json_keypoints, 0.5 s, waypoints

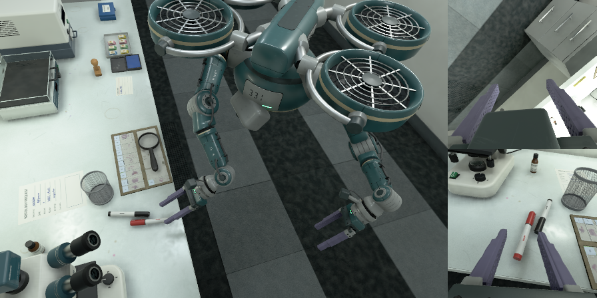R 513 -119 70, 63 -55 -55, -66 -75 0, 51. L 339 347 66, 47 -43 -77, 88 21 43, 80. Camera 774 151 918, -55 -22 -81, -46 88 8
{"right": {"points": [437.0, -53.3, 135.5, 536.2, -92.4, 69.9, 489.7, -146.0, 69.9]}, "left": {"points": [282.6, 398.9, 158.8, 383.3, 357.6, 87.7, 295.2, 337.1, 45.2]}}

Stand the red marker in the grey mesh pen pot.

{"right": {"points": [437.4, -53.5, 105.4, 536.6, -92.6, 39.9, 490.1, -146.1, 39.8]}, "left": {"points": [282.7, 398.9, 128.8, 383.4, 357.8, 57.6, 295.3, 337.3, 15.0]}}
